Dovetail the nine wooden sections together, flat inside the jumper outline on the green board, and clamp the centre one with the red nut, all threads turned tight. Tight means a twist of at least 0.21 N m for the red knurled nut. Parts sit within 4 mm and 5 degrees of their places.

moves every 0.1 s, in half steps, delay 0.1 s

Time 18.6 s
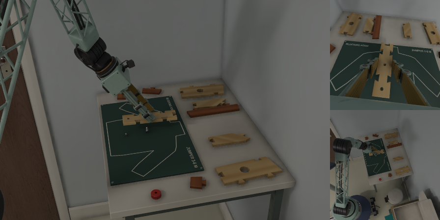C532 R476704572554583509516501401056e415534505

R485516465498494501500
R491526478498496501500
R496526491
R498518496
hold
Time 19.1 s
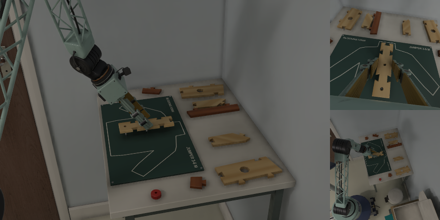C532 R473709565554583511520500402056e415533504

hold
R500500500
hold
hold
R500500500497498499500
R501502502
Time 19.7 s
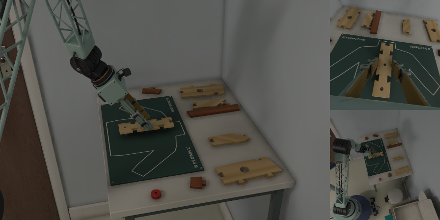C532 R473709565554584511520500402056e415534504

R501506502
R500510500
R499510498
R500510500
R500510500
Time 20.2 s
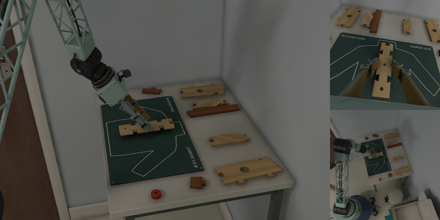C532 R473711565554583511521499402056e415535506

R500512500
R500510500
R500510500
R500510500
R500512500
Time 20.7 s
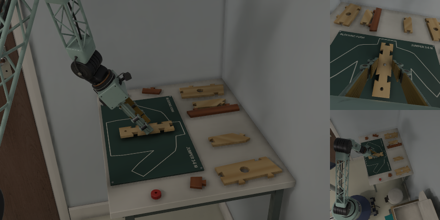C532 R473714566554583511521499402056e415537507

R500512500
R500510500
R500506500
hold
hold
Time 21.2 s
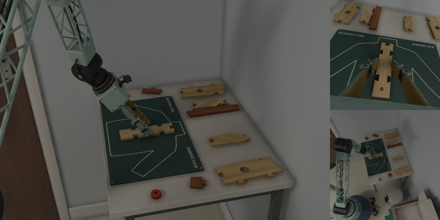C532 R473716565554583510521499402056e416539509

R500500500500500500500
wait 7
R500500500500500500510
R500500500500500500508
hold
hold
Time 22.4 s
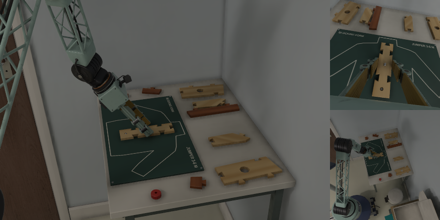C532 R473716565554583510521499402056e416539509

hold
hold
R500498500
R500490500
R503480501500500500536
R504464505
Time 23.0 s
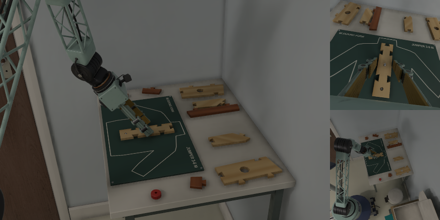C532 R474714566554583511521499402064e415537507

R510452513
R526452535498502496500
R544462557498502494500
R560478579497504493500
R571484591499504492500
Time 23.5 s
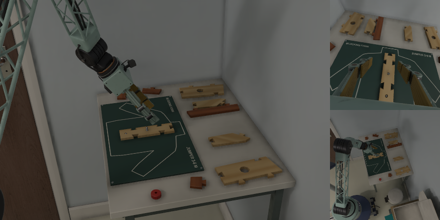C532 R480704575556582509520497402100e416535505

R574494599499504492500
R576496598499502492500
R574500599501502491500
R578500597502502490500
R578502597505502491500
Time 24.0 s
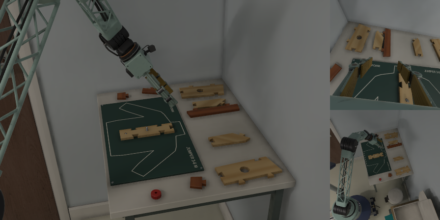C532 R502702604560580502514492401100e426554519

R578500597506502493500
R579500599507500495500
R578502597507500495500
R579504595508500494500
R576510592511498495500
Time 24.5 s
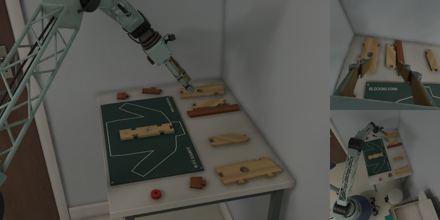C532 R520702627559580500511493401100e434573529

R568514580511496495500
R559520566511496495500
R543530551510496493500
R529534533510498493500
R514528518
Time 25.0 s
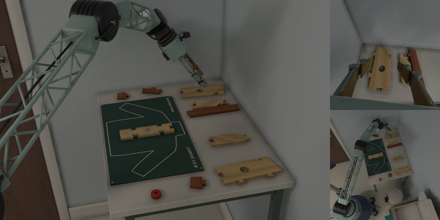C532 R534708645559581504511497401100e443599537

R507518506
R501510502
hold
hold
hold
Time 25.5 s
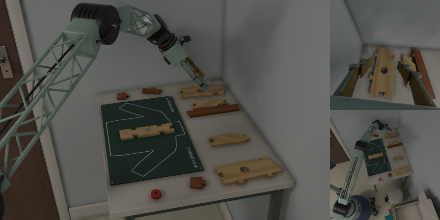C532 R535711647561579507511500401100e444602538

R502504499
R501510497
R501520497
R501524497500498500500
R502526499
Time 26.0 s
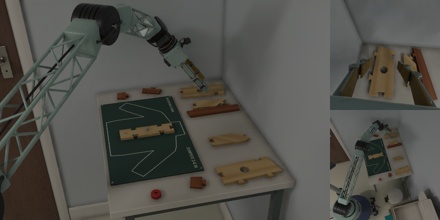C532 R535714646561579507512500401100e444603538

R500522500
R500518500
R500508500500500500472
R500502500
hold
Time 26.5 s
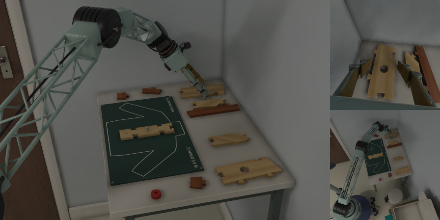C532 R535719646560579507512500401091e444605539

hold
hold
hold
R500498500
R500488500
R499476498
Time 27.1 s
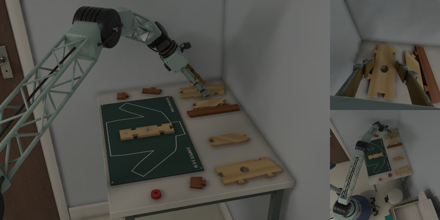C532 R536719646560579508512500401084e444605539

R495458493
R489448485
R477446460
R461454434499500503500
R448466413499498503500
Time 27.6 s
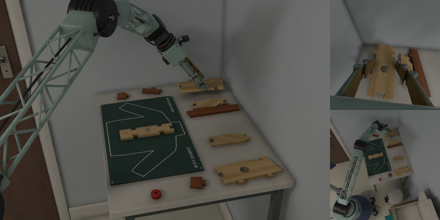C532 R532707640561579509513501401084e441585532

R442478403
R441490397493502505500
R441496397493502505500
R441498397
R441500397494502502500
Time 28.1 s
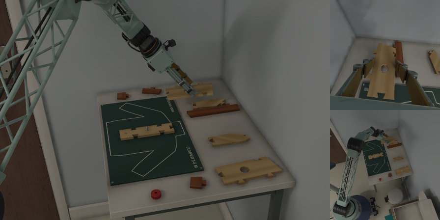C532 R516703614561578513517503401084e433557519

R443500396493502503500
R443500396493502503500
R443500396495502504500
R441502397494500502500
R441500397
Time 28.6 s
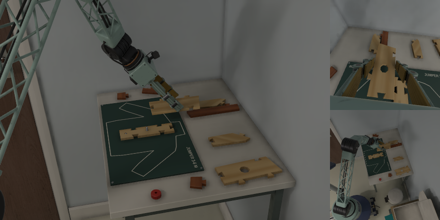C532 R500703586560578514519502402084e425540507

R442502399494502502500
R444504398
R444508400494502502500
R451514410494500502500
R459522424
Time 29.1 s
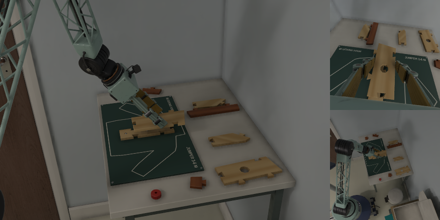C532 R484704558560579514521502402084e418530498

R470530443
R480532463
R490530482
R498522494
R500510500
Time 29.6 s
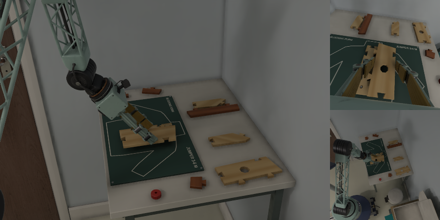C532 R477711547560579513521500402084e417532501

R500502500
hold
hold
R499500503500498500500
R498504505
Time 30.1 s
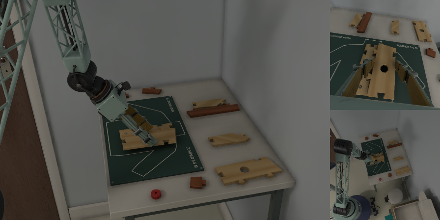C532 R477712547559580512521500402084e417532502

R496508506
R497508503
R500508500
R500508500
R500508500
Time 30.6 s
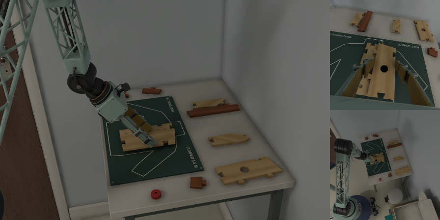C532 R477714548559580513521500402084e417534503

hold
hold
R500500500500500500510
R500500500500500500508
hold
hold
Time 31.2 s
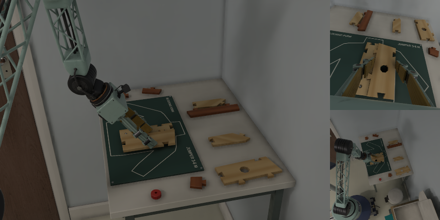C532 R477715548559580513521500402086e418535504

hold
R500492500
R500480500500500500508
R509464496
R524454490501500502500
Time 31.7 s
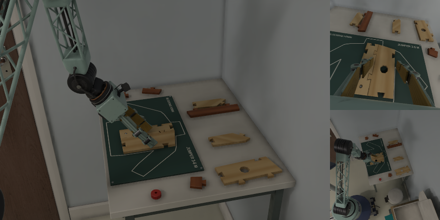C532 R477713548559579513521500402092e417533503

R550456474499500503500
R579466460499498503500
R600478453500498504500
R608486448500500504500
R612492446499500503500
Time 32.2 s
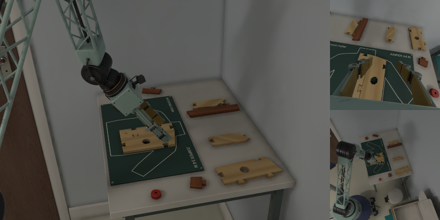C532 R493703540557581513522500403100e428525489

R612498446499500503500
R614498445501500502500
R614498445500498500500
R612500446
R610500447502498499500
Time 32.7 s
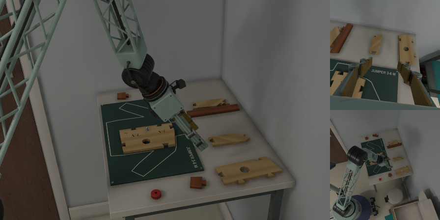C532 R527702524553584513524500403100e453524473

R612502446502498499500
R610504447501496497500
R599510456
R585516460500498496500
R564524471498498496500
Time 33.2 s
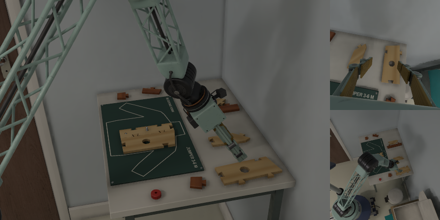C532 R553704512552584515527501404100e468528463

R544532481498498496500
R522530491
R506522498
R499512503501500497500
hold
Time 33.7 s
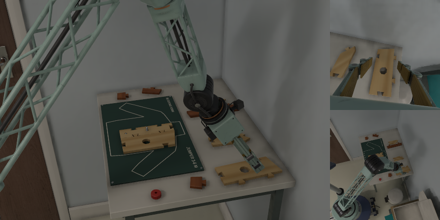C532 R564710506553583516528500404100e478534462

hold
hold
R497504499
R497510497
R495518498500502500500
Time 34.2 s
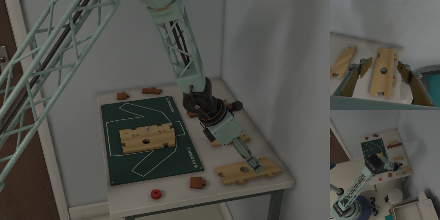C532 R564711507553583516528500404100e478534463

R495524498
R497524499
R500522500
R500516500
R500510500
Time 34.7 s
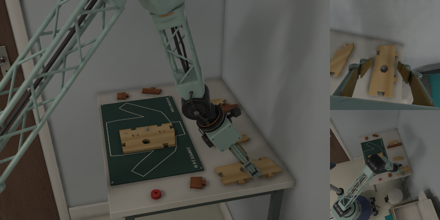C532 R563717506554583516527500404100e481538465

hold
hold
hold
R500500500500500500472
hold
hold
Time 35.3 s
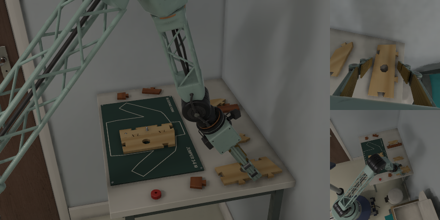C532 R563718506554583515527500404091e482539466

hold
hold
hold
R502494499
R500486500
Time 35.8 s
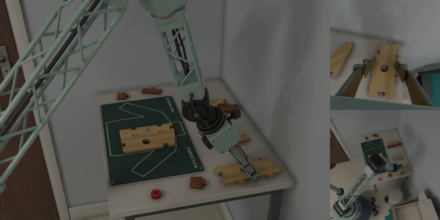C532 R563718506554583515527500404084e481539466

R496470502
R493454505
R478448516
R460450534498502501500
R438460553
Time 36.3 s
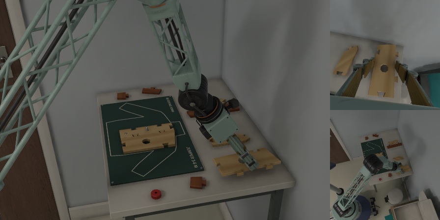C532 R560708508553583516527501404084e476533463

R421474566
R415486571500502500500
R413494572
R411498572501502502500
R412500574
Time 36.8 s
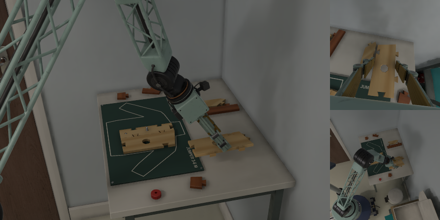C532 R538703526554583514525500403084e459527473

R414500573
R414500573501500502500
R412500574501502502500
R411500572
R414500573
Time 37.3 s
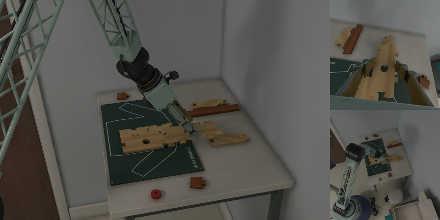C532 R514703546554583513523500403084e442528486

R414500573501500502500
R414500573501502502500
R414500573
R413502572
R415506571501500502500
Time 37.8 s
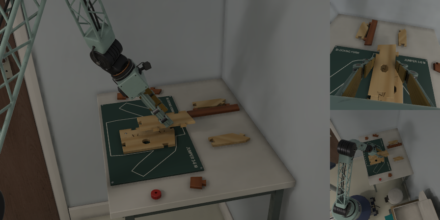C532 R487703568554583511521499402084e422532500

R421510566
R431516557
R447522544502500499500
R464528533
R480530519
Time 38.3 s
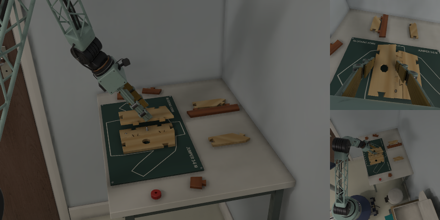C532 R470708581555583510520499402084e411539510

R492522508
R498512501
hold
R500500500501500502500
hold
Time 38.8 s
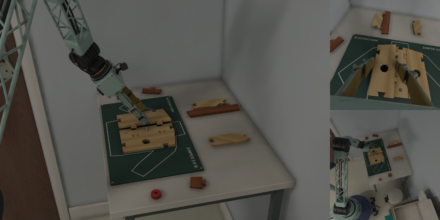C532 R469712583554583511520500402084e411541512

hold
R501502502
R501506502
R501508502
R501508502
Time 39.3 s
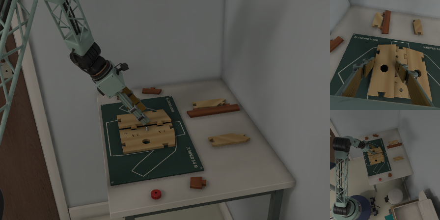C532 R470713583554583511520500402084e411541512

R498508501
R498508501
R500506500
hold
hold
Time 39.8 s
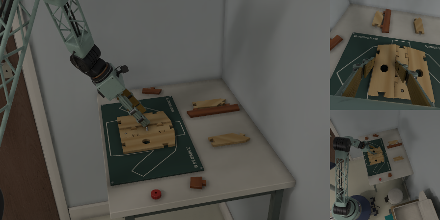C532 R470715583554583511520500402084e411543514

hold
R500500500500502500510
R500500500500502500508
hold
hold
R500494500
